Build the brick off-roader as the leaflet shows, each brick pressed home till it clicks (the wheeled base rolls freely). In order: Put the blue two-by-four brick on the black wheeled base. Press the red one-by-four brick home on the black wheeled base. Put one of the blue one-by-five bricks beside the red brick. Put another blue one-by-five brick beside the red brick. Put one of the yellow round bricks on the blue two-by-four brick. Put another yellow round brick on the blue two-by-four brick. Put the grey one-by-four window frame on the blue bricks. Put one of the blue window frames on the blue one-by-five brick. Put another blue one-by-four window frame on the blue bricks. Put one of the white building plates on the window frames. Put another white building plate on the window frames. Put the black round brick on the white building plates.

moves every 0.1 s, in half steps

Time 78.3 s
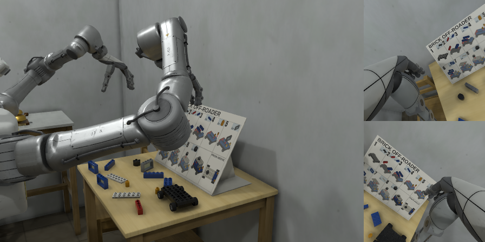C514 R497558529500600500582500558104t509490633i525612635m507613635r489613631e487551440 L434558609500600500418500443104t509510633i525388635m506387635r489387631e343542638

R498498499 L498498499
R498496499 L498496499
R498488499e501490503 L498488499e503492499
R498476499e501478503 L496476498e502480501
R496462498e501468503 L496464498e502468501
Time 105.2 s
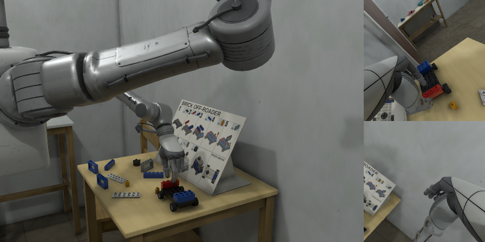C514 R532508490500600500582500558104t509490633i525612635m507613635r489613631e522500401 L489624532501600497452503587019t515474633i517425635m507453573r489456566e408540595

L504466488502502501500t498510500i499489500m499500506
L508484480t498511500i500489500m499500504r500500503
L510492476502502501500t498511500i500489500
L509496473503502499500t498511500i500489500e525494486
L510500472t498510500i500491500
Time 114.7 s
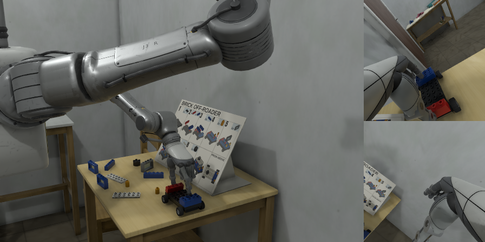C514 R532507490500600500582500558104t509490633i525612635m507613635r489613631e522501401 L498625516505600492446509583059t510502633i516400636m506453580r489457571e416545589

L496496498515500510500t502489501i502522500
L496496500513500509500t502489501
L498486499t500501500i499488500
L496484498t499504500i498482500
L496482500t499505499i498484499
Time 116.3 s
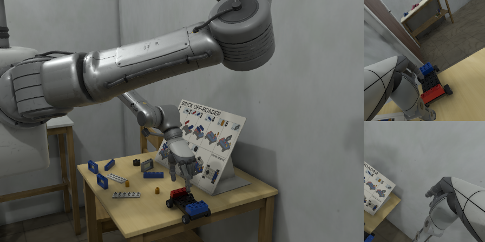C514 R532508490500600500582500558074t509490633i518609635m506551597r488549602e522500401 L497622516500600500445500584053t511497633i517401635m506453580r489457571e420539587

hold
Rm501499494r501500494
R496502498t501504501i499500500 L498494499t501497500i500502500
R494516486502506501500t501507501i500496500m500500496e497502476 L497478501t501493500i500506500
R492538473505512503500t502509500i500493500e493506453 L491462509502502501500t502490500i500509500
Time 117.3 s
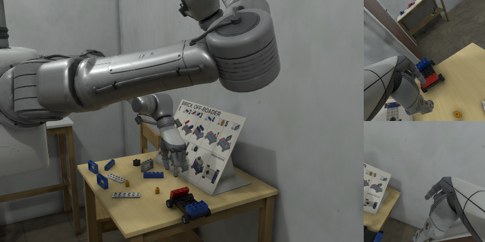C514 R527533482494599510594503534055t511502634i516599636m506547580r490543571e520509386 L489616529498600505448495585025t514478634i516421635m506453580r489457571e410531594

R474620498510542515500t500501500i500499500m500500501 L480520530503502504500t500501500i500504500
R474620502510546516500t500497499i500504499m500500501 L488514514t500498500i500502500
R474618507507548517500 Lt500495499i500508499
R475618509506550519500 L498500499t500499500i500501500
R474618511505552521500 Lt500499500
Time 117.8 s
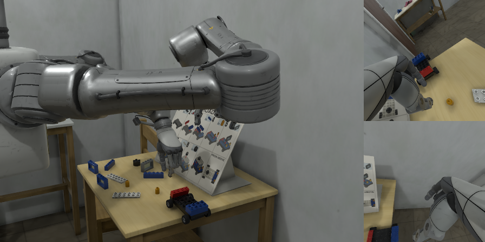C514 R521565484486596523598516493055t511503634i516599635m507547580r490544571e523523390 L486619534496600506449493586017t515473634i517427635m506453580r489457571e408532595

R473618513504554522500 Lt500501500
R474618516503556524500
R475616518502558526500e503568549
R474614520501558528500e500566543
R476610519499556529500e495572540
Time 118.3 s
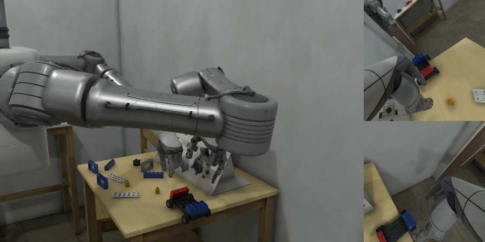C514 R515596489479591535577538448055t511502634i516599635m507547580r490544571e525542401 L486619534496600506449493586019t515474634i517425635m506453580r489457571e408532595

R479606518498556530500
R481594519497552528500
R483584516499544524500
R490566511499526515500
R496548503
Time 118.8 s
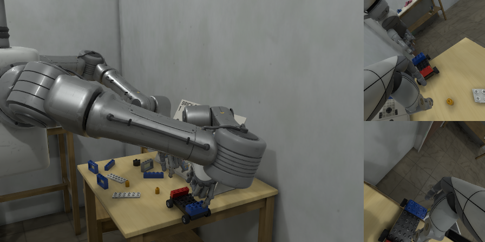C514 R510620493474587542539550423055t511502634i516599635m507547580r490544571e522560408 L486619534496600506449493586019t515474634i517425635m506453580r489457571e408532595

R498524499
hold
hold
hold
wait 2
R498496499
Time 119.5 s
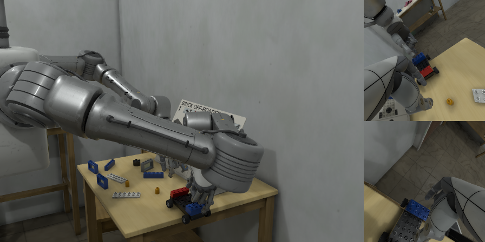C514 R510624493474587543539550423055t511502634i516599635m507547580r490544571e521561408 L486619534496600506449493586019t515474634i517425635m506453580r489457571e408532595

hold
hold
hold
R497494501503488495500
R497490501504476488500
R497490501506462480500
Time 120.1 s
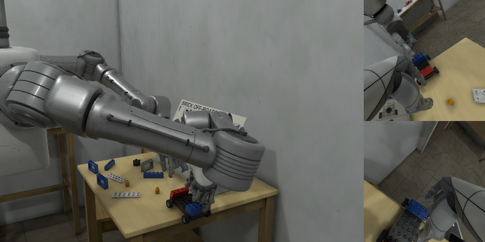C514 R510623493474587542545550426055t511502634i516599635m507547580r490544571e521560407 L486619534496600506449493586019t515474634i517425635m506453580r489457571e408532595

R496492503508452477500
R496492503509446475500
R496492503509442473500
R496496503509440473500
R497496501510440472500
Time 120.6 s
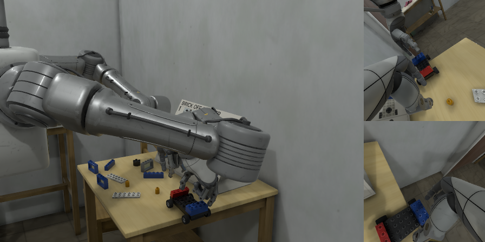C514 R510621494475590536585538464055t511502634i516599635m507547580r490544571e523554403 L486619534496600506449493586019t515474634i517425635m506453580r489457571e408532595

R496498503510442472500
R495500502509442473500
R496502503509442473500
R497502501511442474500
R496504500510446476500
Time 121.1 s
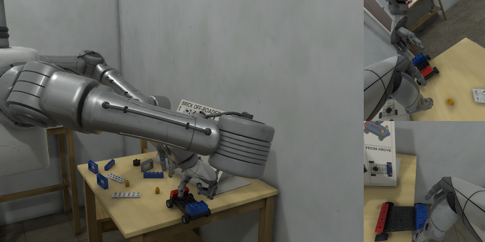C514 R510622495479593531598518512055t511502634i516599635m507547580r490544571e522549395 L486619534496600506449493586019t515474634i517425635m506453580r489457571e408532595

R496504500509452478500
R497506501508462481500
R497506501505474487500
R497504501503486495500
R498500499
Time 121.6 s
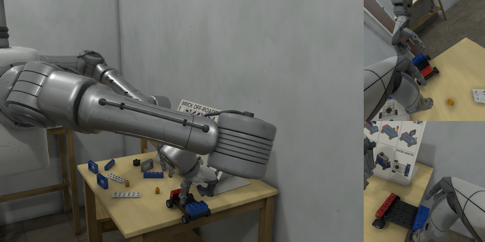C514 R509624495484594530589501546055t511502634i516599635m507547580r490544571e522547389 L486619534496600506449493586019t515474634i517425635m506453580r489457571e408532595

hold
hold
R499512497
R500524496498500499500
R500528496
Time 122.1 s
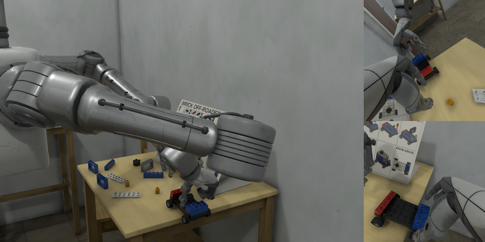C514 R510626494483594530588501547055t511502634i516599635m507547580r490544571e521549389 L486619534496600506449493586019t515474634i517425635m506453580r489457571e408532595

R501524498
R498520499
R497514501
R497506501
hold
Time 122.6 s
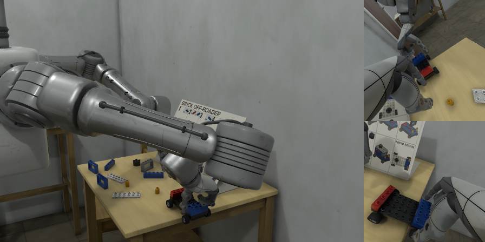C514 R510631494483594530588501547055t511502634i516599635m507547580r490544571e521552389 L486619534496600506449493586019t515474634i517425635m506453580r489457571e408532595

hold
Rt500503500i500498500
Rt501506500i500494500
hold
Rt501505500i500494500
Rt501505500i500494500
Rt501505500i500495500
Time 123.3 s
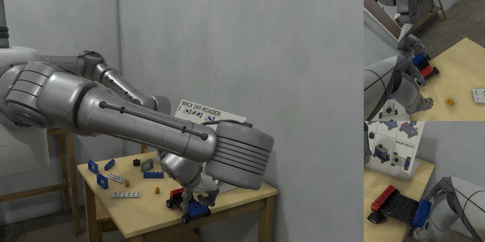C514 R510631494483594530588501547043t512510634i516591635m507547580r490544571e521552389 L486619534496600506449493586019t515474634i517425635m506453580r489457571e408532595

Rt501504500i500495500
Rt500499500i500499500
Rt500512499i501487499m500500498r500500499
Rt502526497i503474496m500500496r500500497
Rt503537493i504465492
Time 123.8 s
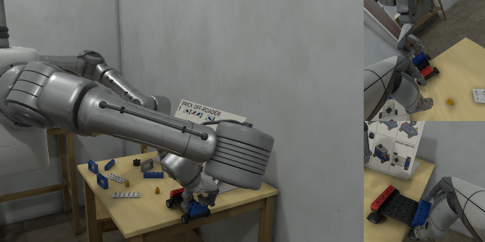C514 R510631494483594530588501547038t512513634i517587635m507547578r490544570e521552389 L486619534496600506449493586019t515474634i517425635m506453580r489457571e408532595

Rt503536493m500500497r500500497
Rt503536492i503464491m500500497r500500497
Rt503536492m500500497r500500497
Rt503536492m500500497r500500497
R498498499498500499500t503536492m500500497r499500497
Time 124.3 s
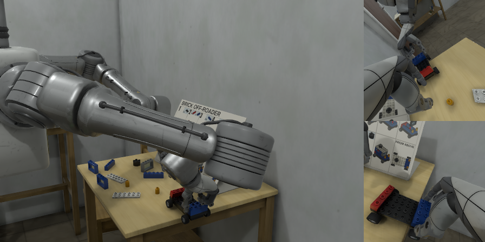C514 R510631494483594530588501547037t513514634i517587635m507547573r490544565e521552389 L486619534496600506449493586019t515474634i517425635m506453580r489457571e408532595

R496492503493500496500t503536492m500500497r499501497
R495486506489500492500t503536492m500500497r500501497
R494480508483500489500t503536492m500500497
R491480509483500489500t503536491m500501498r500501498
R488484514486500493500t504536491m500501498
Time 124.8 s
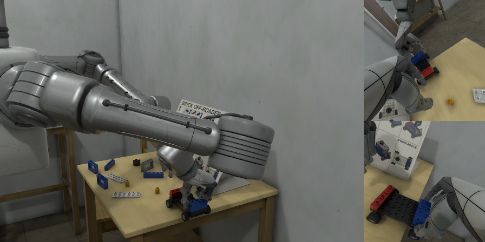C514 R510628495490598520588500547037t513514634i517587635m507548569r489545561e523550396 L486619534496600506449493586019t515474634i517425635m506453580r489457571e408532595

R485490519491500495500t504536492r500501499
R482494526t504535492r500501500
R477496535t504536492
R473498542t504536492
R470498548t504536492
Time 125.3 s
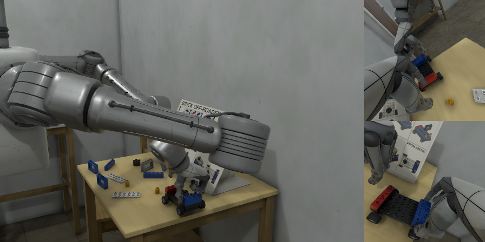C514 R505627502491598516588500547038t513514634i517587635m507548567r489547560e524553407 L486619534496600506449493586019t515474634i517425635m506453580r489457571e408532595

R472498544t504536492
R476500537504500500500t504536492
R483504525506500501500t504536492
R489506512507500504500t504536492
R495504504507500504500t504536492
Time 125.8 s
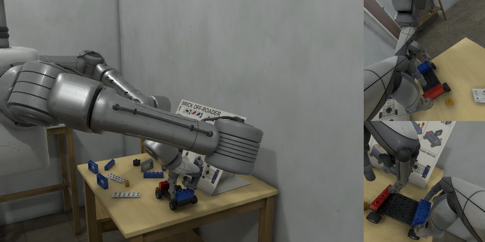C514 R500628511490598519588500547038t513514634i517587635m507548567r489547560e523557415 L486619534496600506449493586019t515474634i517425635m506453580r489457571e408532595

R498502499507500504500t504536492
R498502499t504536492
R498500499t504536492
Rt504536492
Rt504536492
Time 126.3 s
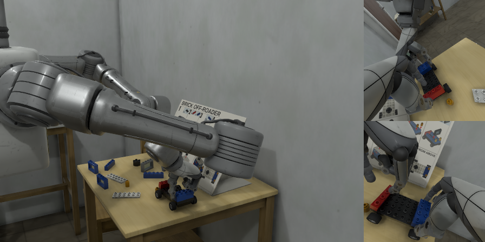C514 R500629511488597522588501547037t513514634i517587635m507548567r489547560e522558413 L486619534496600506449493586019t515474634i517425635m506453580r489457571e408532595

Rt504536492 L499500497502500501500
Rt504536492 L501516494514500507500
Rt504536492 L504530488525502513500
Rt504536492 L505534491519502510500
Rt505536492 L502530496509500505500e524510483
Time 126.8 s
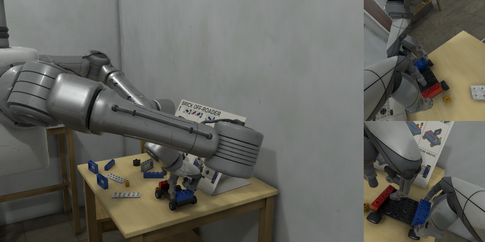C514 R500629511488597522588501547037t513514634i517587635m507548567r489547560e522558413 L487624533490598517450480584019t515474634i517425635m506453580r489457571e416533591

Rt505536492 L497524501
Rt505536492 L496514498
Rt505536492 L496506498
Rt505536492
Rt505536492
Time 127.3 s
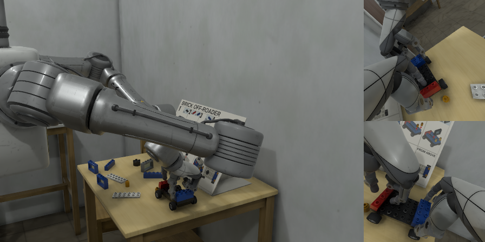C514 R500629511488597522588501547037t513514634i517587635m507548567r489547560e522557413 L487628533489598518450479584019t515474634i517425635m506453580r489457571e417534590

Rt505536492
Rt505536492
Rt505536492 Lt500499500i499501500
Rt505536492 Lt501496501i500505500
Rt505536492 Li500505500
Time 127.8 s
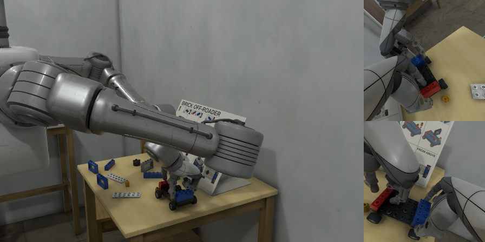C514 R500629511488597522588501547037t513514634i517587635m507548567r489547560e522557413 L487628533489598518450479584017t515473634i516426636m506453580r489457571e417534590

Rt505536492 Lt501496500i500505500
Rt505536492 Lt501495500i500505500
Rt505536492 Lt501495500i500505500
Rt505536491 Li500506500
Rt505536491 Lt501495500i501506500
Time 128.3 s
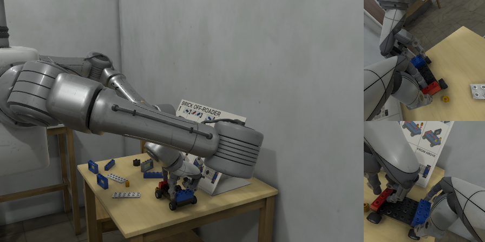C514 R500629511488597522588501547037t513514634i517587635m507548567r489547560e522557413 L487628533489598518450479584006t516466634i517434636m506453580r489457571e417534590

Rt505536492 Lt501495500i500501500
Rt505536492 Lt501495500
Rt505535492 Lt502485495i503518494m500500499r500500499
Rt505535492 Lt503471487i506533485m500500496r500500497
Rt505536492 Lt503474488i506531486
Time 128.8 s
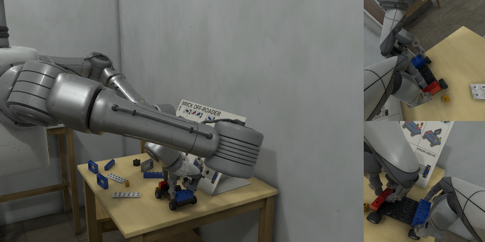C514 R500629511488597522588501547037t513514634i518587635m507548567r489547560e522557413 L487628533489598518450479584001t516462634i517436636m506453578r489456570e417534590

Lt501481493i503522491m500500497r500500497
Lt502481493m500500497r500500497
Lt502481493m500500497r500500497
Lt502481493m500500497r500499497
Lt502481493m500500497r500499497
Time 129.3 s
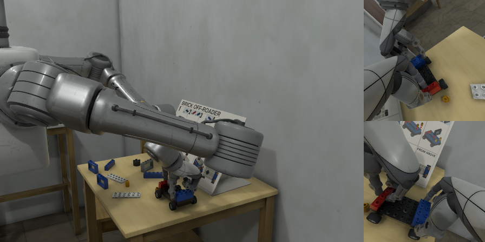C514 R500629511488597522588501547037t513514634i518587635m507548567r489547560e522558413 L487628533489598518450479584002t516463634i517437636m507452574r489456565e417534590

L497498501498500499500t502481493m500500497r500499497
L496500503494500495500t501481493m500500497r500499497
L495502504487500491500t501481493m500500497
L494502508481500488500t502479492i505524490m500500497r500499498
L492502507480500487500t502474489i505528487m500499498r500499499
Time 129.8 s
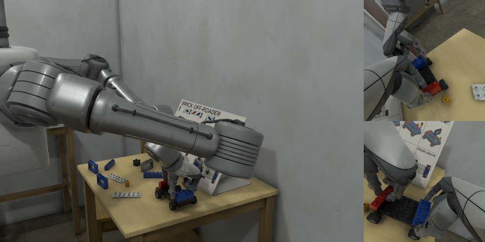C514 R500629511488597522588501547037t513514634i517587635m507548567r489547560e522558413 L487628533494599510449489586002t516463634i517437636m507452569r489454561e412537593

L492504507480500487500t503470487i506531485
L494506508481500490500t503467484i507535481
L493506505486500493500t504463482i507539478
L495506502491500495500t505460478i509542474
L496506500495500497500t505461479
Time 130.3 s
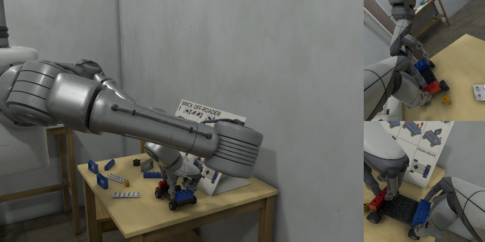C514 R500629512488597521589501547037t513514634i517587635m507548567r489547560e522558414 L486628534503600496449505586001t517461634i517437636m507451568r489454560e404542596

Lt505461479
L496502498t504462479i509543474
L496500498t504462479
Lt504462480
Lt504462480
Lt504462480
Lt504462480
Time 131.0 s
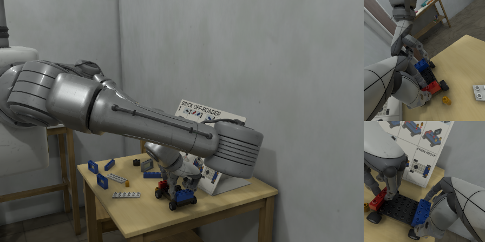C514 R500629511488597521588501547037t513514634i517587635m507548567r489547560e522558413 L486628534504600495449507586001t517460633i517436636m507451568r489454560e403542597

Lt504462480
L496506498t504462480
L496512498t504462480
L496518498t504462480
L496522498t504462480
L496524498t504462480
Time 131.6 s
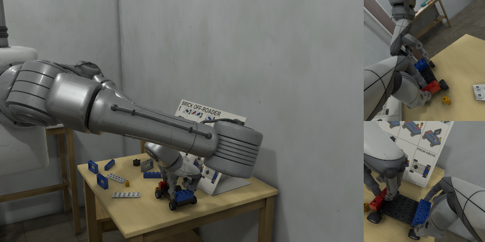C514 R500629511488597521589501547037t513514634i517587635m507548567r489547560e522557413 L486629534504600495449507586001t517461633i517436636m507451568r489454560e404543596

L496526498t505461479i509542475
Lt505461479
L496524500t505461479
L496510500t505461479e509502496
L496498500t505461479e504488500
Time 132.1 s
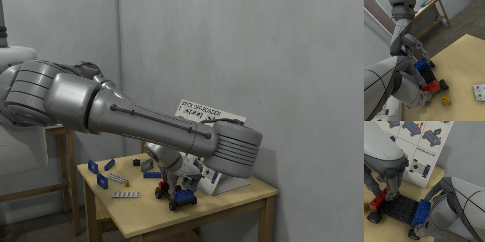C514 R500629511488597521588501547037t513514634i517587635m507548567r489547560e522558413 L486629534504600494449507586001t517460633i517436635m507451568r489454560e404543596

L496496498t505461479e508494497
Lt505461479e504504497
Lt504465482i508539479
Lt503471487i506533484m500500499r500499499
L498498499t502479492i505526490m500500498
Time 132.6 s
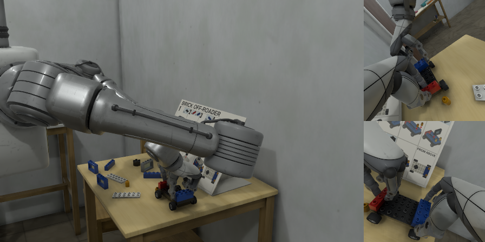C514 R500629511488597521588501547037t513514634i517587635m507548567r489547560e522557413 L486628534503600495449506586001t517461633i517436635m507451568r489453560e404542596

Lt502482494i504522492
Rt504519498i501481498 Lt502482493i504522492m501500500
Rt500499500i500499500 Lt502481493m500500501
Ri500501500 Lt503476491i503526489r500500501
Lt503473488i505530486
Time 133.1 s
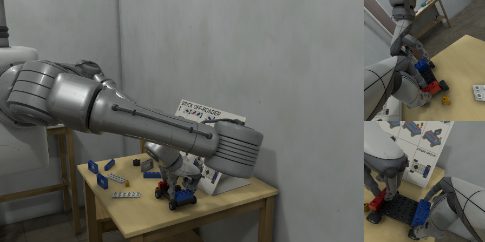C514 R500629511488597522588500547041t512512634i518589636m507548567r489547560e522557413 L486628534504600494449507586002t517462634i517436636m507451567r489453560e404542596

Rt500501500i500501500 Lt502479492i504523491
Rt500499500 Lt502481493i504521492
Rt499496500i500504500m500500501 Lt502481493
Rt499492500i500508500m500499506r500498505 Lt502481493
Rt498490500i499510500m500498508r500497507 Lt503478492i503524490
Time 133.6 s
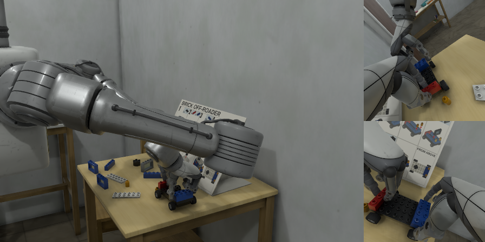C514 R500629511488597522588500547049t511506634i517596636m507547571r489545563e522558413 L486628534504600495449506586002t517462634i518436636m507451567r489453560e404542596

Rt499494500i499506500m500498508r500497507 Lt503474489i504528487
Rm500500506r500499506 Lt504470486i505532484
Rm500501504 Lt505466484i506535482
Rm500501503 Lt504473488i505528487r500500499
Rr500500501 Lt504474489i505527488
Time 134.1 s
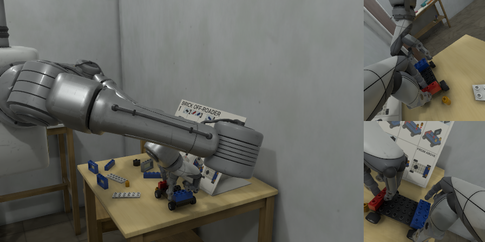C514 R500629511488597522588500547055t511502634i517600636m507547580r489543571e522558413 L486628534504600495449506586002t517462634i518437636m507451567r489453560e404542596

Lt503480493i504521492
Lt503481493i503521492
Lt503478491i502523490r500500501
Lt504474489i502528487
R498486499 Lt503478492i504523491
